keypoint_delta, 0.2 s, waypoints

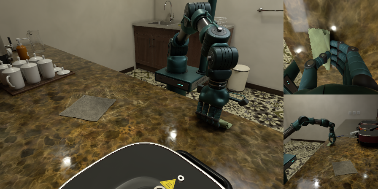R 258 424 555, 0 100 0, -70 0 -72, 0, tips 0 -8 143, 35 7 145, 12 6 145, -12 6 145, -35 6 146. Camera 450, -1 48 88, 100 3 0

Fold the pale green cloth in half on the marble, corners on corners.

R487501487499500499499500499t500501500i500499500m500499500r500498500l500500500
